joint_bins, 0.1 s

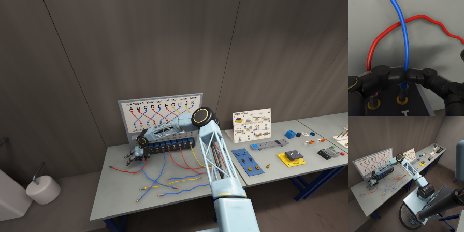R joints 10 75 54 87 -67 40 -31, 762 361 68, 7 26 -96, -10 96 25, 0, tips 0 -11 157, 30 94 176, 0 7 158, -30 108 170. Torso joints 691. Base. Head -9 36. Camera 27 190 1009, 80 -12 -58, -15 -99 0

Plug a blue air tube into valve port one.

128 129 128 126 129 129 126 0 128 128 128 128 128 128 128 128 128 128 128 128 128 128 128 128 128 128
